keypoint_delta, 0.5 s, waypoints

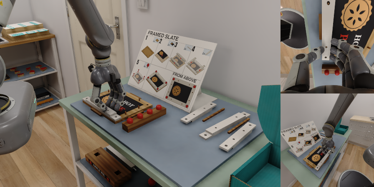R -149 498 940, 2 100 1, 76 -2 65, 18, tips 0 -21 176, 30 19 178, 0 20 178, -30 20 178. Base. Camera 563, -2 43 90, 100 4 0

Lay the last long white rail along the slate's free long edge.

R554473488507499498490500502t500500501i500500500m500499500r500499500 B500500500
